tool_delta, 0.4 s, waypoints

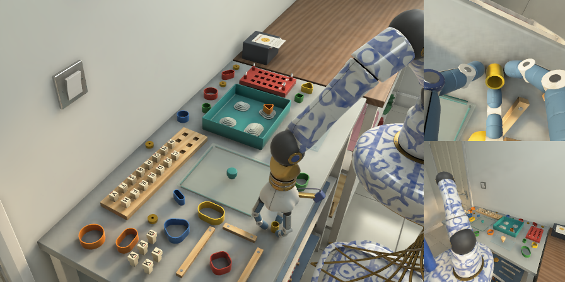R 168 846 702, -1 100 0, -59 0 -81, 27, tips 0 -21 147, 19 11 147, -19 11 147. Base. Camera 864, 1 64 77, 100 -2 0

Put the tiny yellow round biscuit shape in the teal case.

R500500500500500500475t500509500i492495500m508496500 B500500500
